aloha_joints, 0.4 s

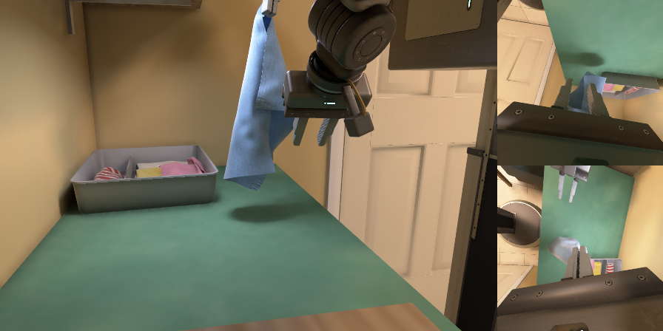R joints 127 22 -100 119 -58 18 -99, 458 -48 429, 18 32 -93, 88 37 29, 2. L joints 86 49 -105 122 -36 6 65, 426 123 209, -4 -69 -72, 100 -8 2, 30. Torso joints 787. Base. Camera 617 674 301, -16 -96 -24, -99 16 0
[1.507, 0.858, -1.829, 2.126, -0.622, 0.109, 1.129, 0.27, 2.223, 0.385, -1.754, 2.084, -1.014, 0.309, -1.725, 0.02, 0.787, 0.000, 0.000, 0.000]

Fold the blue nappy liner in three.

[1.508, 0.857, -1.829, 2.126, -0.622, 0.109, 1.130, 0.27, 2.232, 0.363, -1.771, 2.040, -1.012, 0.386, -2.018, 0.00, 0.787, 0.000, 0.000, 0.000]
